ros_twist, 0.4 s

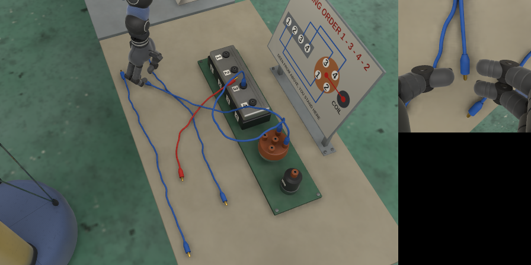R 391 -683 49, -1 1 -100, -82 57 1, 25, tips 0 -25 158, 15 23 160, -15 23 160. Base. Camera -581 -921 1251, 52 2 -85, 3 -100 -1

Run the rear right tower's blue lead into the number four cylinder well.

twist: {linear: {x: 0.000, y: -0.004, z: -0.024}, angular: {x: 0.00, y: -0.02, z: 0.09}}
gripper: {position: 0.023}
thumb: {thumb_x: 0.000, thumb_y: 0.004, thumb_z: 0.000}
index: {index_x: 0.000, index_y: -0.002, index_z: 0.000}
middle: {middle_x: 0.000, middle_y: -0.004, middle_z: 0.000}
cmd_vel: {linear: {x: 0.000, y: 0.000}, angular: {z: 0.000}}
